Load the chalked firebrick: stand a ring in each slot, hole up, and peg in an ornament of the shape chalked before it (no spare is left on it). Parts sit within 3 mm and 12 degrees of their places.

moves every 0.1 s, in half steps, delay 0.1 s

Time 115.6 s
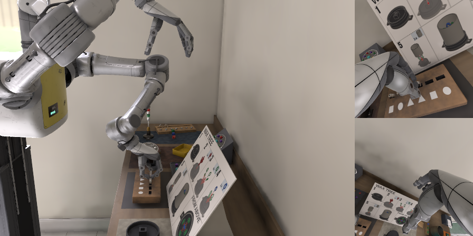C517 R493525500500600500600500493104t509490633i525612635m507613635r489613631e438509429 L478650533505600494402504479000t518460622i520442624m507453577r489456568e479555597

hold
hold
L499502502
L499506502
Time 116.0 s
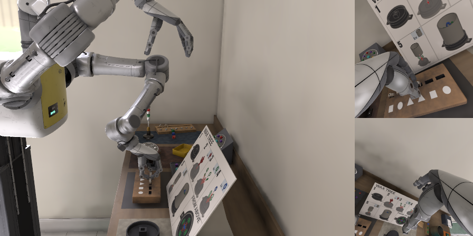C517 R493525500500600500600500493104t509490633i525612635m507613635r489613631e438509429 L478650533505600494402504479000t518460622i520442624m507453577r489456568e479555597

L499508502
L499508502
L499506502
L497506501
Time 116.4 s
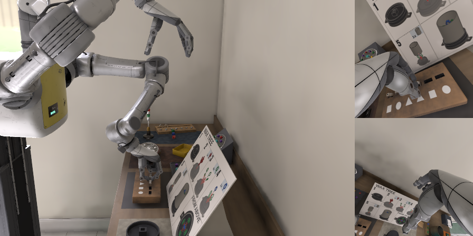C517 R493525500500600500600500493104t509490633i525612635m507613635r489613631e438509429 L478652533505600494402504479000t518460622i520442624m507453577r489456568e479556596

hold
hold
L498498504
hold
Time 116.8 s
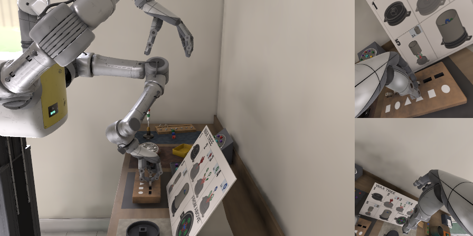C517 R493525500500600500600500493104t509490633i525612635m507613635r489613631e438509429 L478653533505600494402504479000t518460622i520442624m507453577r489456568e479556596

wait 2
Lt501499500i500501500
L499500502t500500499i500501500
L499498502t500501500i500499500
L497494501t500501500
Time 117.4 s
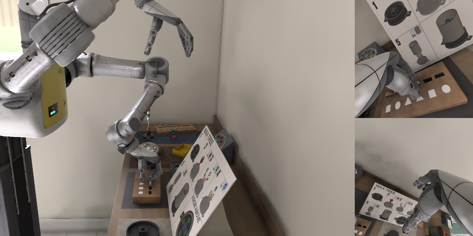C517 R493525500500600500600500493104t509490633i525612635m507613635r489613631e438509429 L478653533505600494402504479000t518460622i520442624m507453576r489456568e479556596

L497484501t500502500i500498500
L499470506t499505500i499493500m500500502r500500502
L503454520501496498500t499508500i499490500r500501502
L507444538503490499500i498492500m500500502r500501502
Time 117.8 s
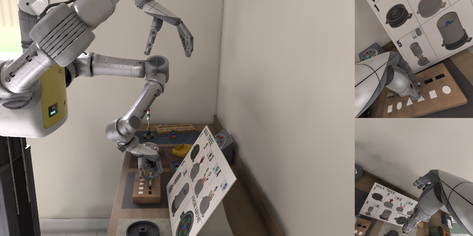C517 R493525500500600500600500493104t509490633i525612635m507613635r489613631e438509429 L478649534506600494402504479003t517464622i519437624m507453578r489456569e480552598

L515450566502482501500t500503500i499496500m500500502r500500502
L524462592500474500500r500500501
L527478609501470498500
L526490615503468499500
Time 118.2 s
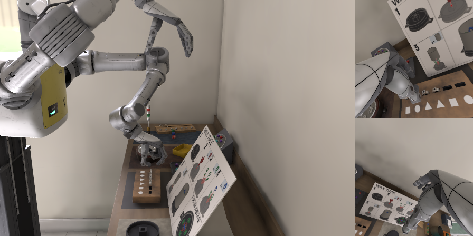C517 R493525500500600500600500493104t509490633i525612635m507613635r489613631e438509429 L483640548507600495406505465010t517468622i518431624m507453580r489456571e479545612

L523496616503468499500
L521498615503468499500
L520498617503468499500
L519498616503468499500
